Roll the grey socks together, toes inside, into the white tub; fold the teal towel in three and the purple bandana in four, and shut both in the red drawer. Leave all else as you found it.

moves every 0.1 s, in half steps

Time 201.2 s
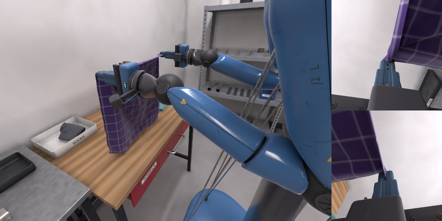C530 R494533442412497547503400499002e618554393 L450533361412496547497600502002e560553286

L501498497 B453526501
B455525501
B458523500
B462521500
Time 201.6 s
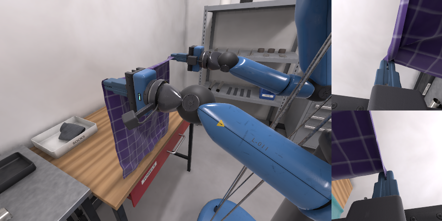C530 R506532423412496547503400498002e630554374 L462532341412496547497600502002e572553267

B467518500
B473515500
B479511500
B486508500
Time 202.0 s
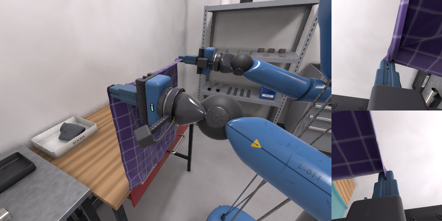C530 R513532412412496547503400498002e638554362 L469532330412496547497600502002e580553255

B494504500
hold
hold
hold
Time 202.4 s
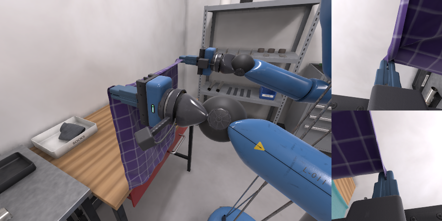C530 R512533412412497547503400499002e639554361 L469533330412496547497600502002e581553253

hold
hold
hold
R502500499 L502502499
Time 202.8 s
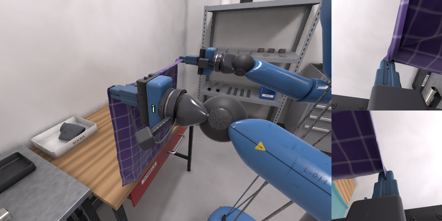C530 R513532412412496547503400499002e638554361 L469532330412496547497600502002e581553253

R498512501e500512500 L498512501e500512500
R497528502e500528500 L497526502e500528500
R498542501e500538500 L498540501e500538500
R500550500e503540498 L500550500e502540499
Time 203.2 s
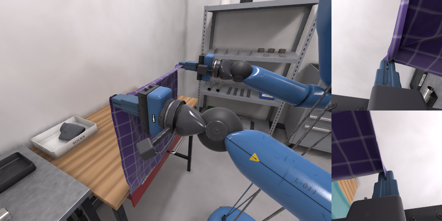C530 R512540412412497547503400499002e639558361 L469540330412496547497600502002e581558253

R502548499e502540499 L502548499e502540499
R502540499e502540499 L502542499e500540500
R502538499e500540500 L500538500e500540500
R500538500e500540500 L500538500e500540500
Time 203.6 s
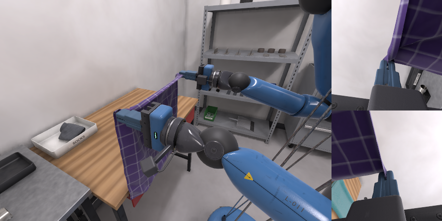C530 R513549412412497547503400499002e639567361 L469549330412496547497600502002e581567253

R498538501e500540500 L500538500e500540500
R500530500e497542499 L500530500e498540501
R500516500e497532499 L500516500e497532502
hold
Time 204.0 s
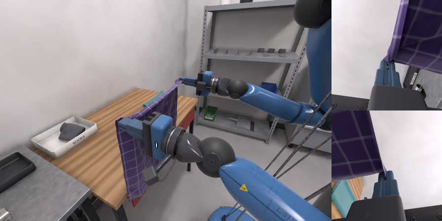C530 R513555412412497547503400499002e638576361 L469555330412496547497600502002e581575253

hold
hold
hold
hold
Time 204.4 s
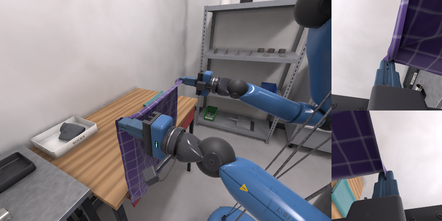C530 R513555412412497547503400499002e638576361 L469555330412496547497600502002e581575253

hold
R490510506497500495500 L490508506497500495500
R479520516495500489500 L476518515494500490500
R462534529491500482500 L458534527491500482500
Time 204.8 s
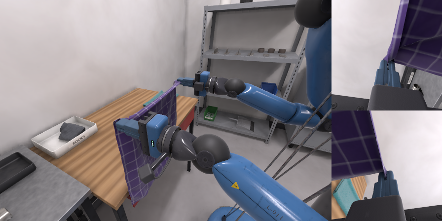C530 R510557414412503547498400501002e635577361 L466557332412502547502600499002e578577255

R445548540487502475500 L443548536488500474500
R432554543486500471500 L433554544486500471500
R429556545485500469500 L427556546484502470500
R425552545486500474500 L420552546486502474500
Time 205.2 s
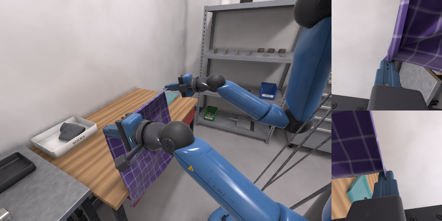C530 R495569424415526546477403512002e616583366 L450569342415526546522597488002e563583269

R418548547488500477500 L417546545488500477500
R414546547490500480500 L413544546490498480500
R411544549491502482500 L410544548491500482500
R411542549492502484500 L410542548491500482500
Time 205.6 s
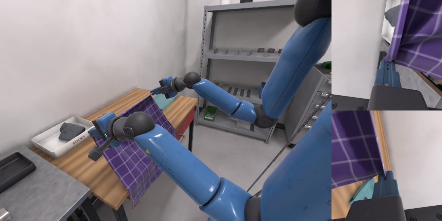C530 R475579435420541544464409520002e593583376 L431579353420541544536591480002e542583283

R410540548492500484500 L408540546492500484500
R411536547493500485500 L410536545493500488500
R415530545494500490500 L414530543494500490500
R417524545496500493500 L416524543497498492500
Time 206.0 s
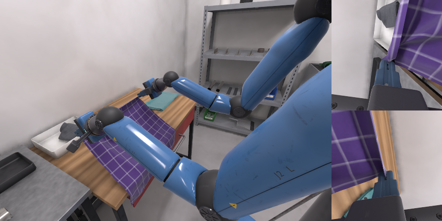C530 R456587445424551541455414524002e573578387 L411587364424551541545586476002e523577296

R419518544 L418518542498498497500
R419516544499502498500 L418518542499500498500
R421518543499502498500 L420518541499500498500
R421516543498500497500 L420516539498498497500
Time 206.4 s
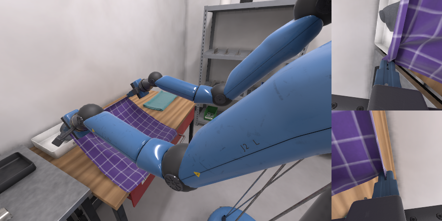C530 R438591455426553540453415526002e556567395 L393591373426553541547585474002e507567306

R426516540498500497500 L426516537498498497500
R445516530497500492500 L444516528496500493500
R472520515494500487500 L469518515494500487500
R507524496489500479500 L507524496489500479500
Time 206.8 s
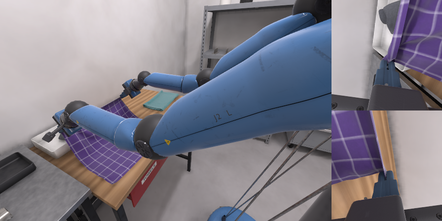C530 R428596461430561538447420529002e541553403 L383595379430561538553580471002e493553314

R539532480484500470500 L538532478484500470500
R559538470480500461500 L559538470480500461500
R567542464477500456500 L567542464477500456500
R573542461475500452500 L573544461475500452500
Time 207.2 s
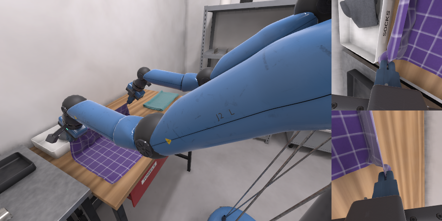C530 R441604454451583526427445540002e541552403 L396604372452583526573555460002e492552314

R577540461476500451500 L576540459475500452500
R579534460477500453500 L576534459476500454500
R574526460478500457500 L574526460478500457500
R559518470482500469500 L559518470482498469500
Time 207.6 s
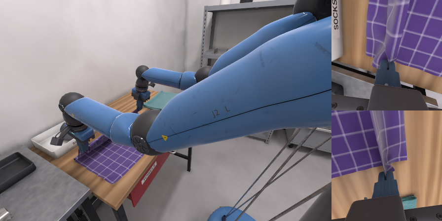C530 R457611445481598510414478546002e540551403 L412610363481598511586522453002e491550315

R539512480489500479500 L539512480489498479500
R520506490494502487500 L520506490494500490500
L506502494498500497500
R500500500500500500500
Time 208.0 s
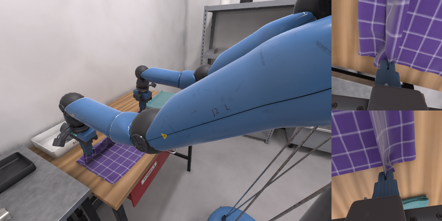C530 R460612443488599507413486548002e539550404 L416612361488599507587514453002e491550315

L500500500
hold
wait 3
L500500500
hold
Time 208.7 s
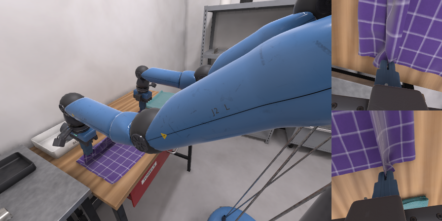C530 R460612443488599507413486547002e539550404 L416612361488599507587514453002e491550315

hold
R514504491498500497500 L510504494498500497500
R527510483496500493500 L523510483497502495500
R545518469496502490500 L539518473495502492500
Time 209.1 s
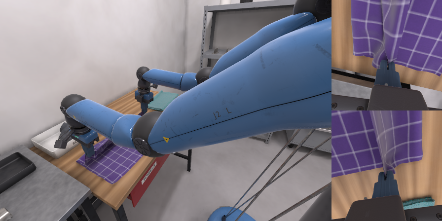C530 R464614441491599505413490548002e541552403 L419614359490599505587511452002e492551314

R560522460494502487500 L554524461493502485500
R570528453492502484500 L562528456492502484500
R570532453489504483500 L563530458489502483500
R566536458488502481500 L561536462488502481500
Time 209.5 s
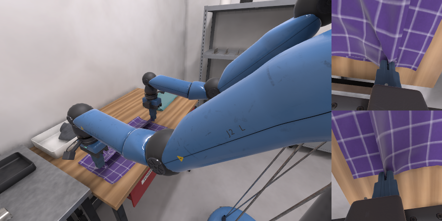C530 R479620431502600499413502550002e549562398 L432620350502600498587497451002e498560310

R556538465490500480500 L552538467490502480500
R541538474493500485500 L539538475493502485500
R525534484495502492500 L525532484495500492500
R515524493 L514524491
